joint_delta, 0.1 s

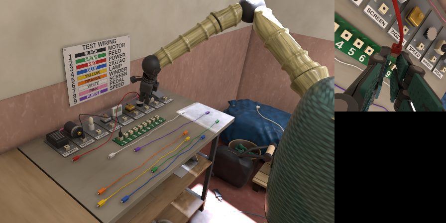R joints 128 30 37 101 -88 -62 49, 830 -259 174, 30 -31 -90, 15 -92 36, 12. Torso joints 680. Base. Camera 239 750 773, 36 -79 -50, -89 -46 7

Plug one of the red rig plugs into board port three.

R500500510521476539611489 B500500500
